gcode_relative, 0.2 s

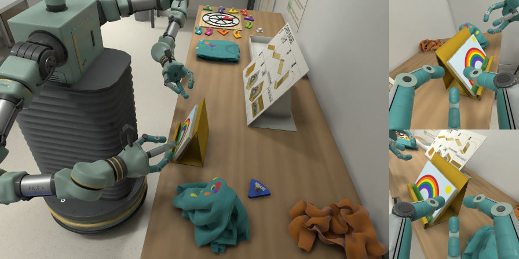R 481 -358 130, 62 77 -16, 74 -64 -20, 33, tips 0 -25 147, 21 12 146, -22 12 147. L 481 -70 131, 53 -84 -15, -81 -55 22, 34, tips 0 25 146, 22 -13 147, -22 -13 147. Base. Camera 598 -897 693, -6 74 -67, 99 14 7

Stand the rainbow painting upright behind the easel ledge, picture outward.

T1 G91 G1 X0.0 Y0.0 Z0.0 A0.0 B0.0 C0.0 S33.5
T2 G91 G1 X1.2 Y1.9 Z-0.3 A0.0 B0.0 C0.0 S34.2
